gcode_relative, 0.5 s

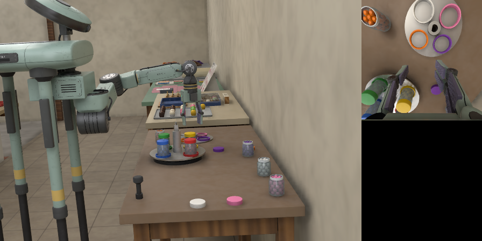R 601 375 114, 0 -1 -100, 95 30 -1, 63. Base. Camera 599 -1694 539, -2 98 -20, 100 1 -5

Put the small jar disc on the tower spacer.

G91 G1 X6.7 Y95.4 Z-38.2
